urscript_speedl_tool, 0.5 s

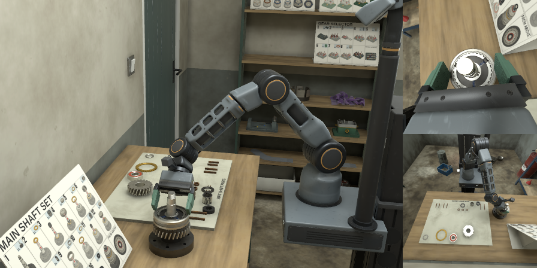R -71 661 1214, -16 61 -78, -98 0 20, 92. Base. Camera 793, 1 34 94, 100 -2 0

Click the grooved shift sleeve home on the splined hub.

speedl(in_tool([0.049, 0.007, -0.054, 0.00, 0.00, 0.00]), a=5)
rq_move(7)
set_base([0.000, 0.000, 0.000])
